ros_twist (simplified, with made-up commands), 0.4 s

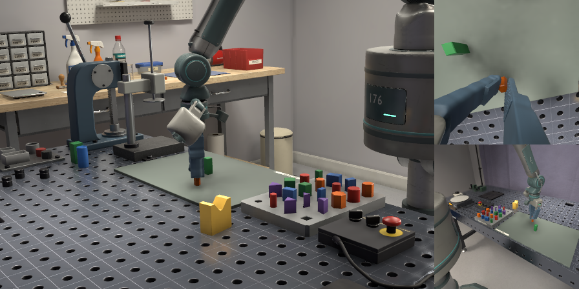R 647 -102 44, 0 1 -100, 29 96 1, 13. Base. Camera 1148 1090 425, -41 -88 -24, -90 43 -4

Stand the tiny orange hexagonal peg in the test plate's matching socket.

twist: {linear: {x: -0.004, y: 0.017, z: 0.109}, angular: {x: 0.00, y: -0.01, z: 0.02}}
gripper: {position: 0.000}
cmd_vel: {linear: {x: 0.000, y: 0.000}, angular: {z: 0.000}}
